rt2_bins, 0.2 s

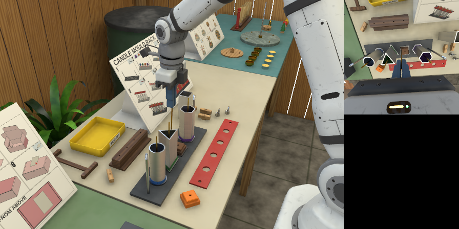R 554 -174 207, -1 0 -100, 10 -99 0, 3. Base. Camera 150 509 686, 42 -72 -55, -86 -51 1

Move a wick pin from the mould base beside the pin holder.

0 149 152 131 128 128 128 254 128 128 128
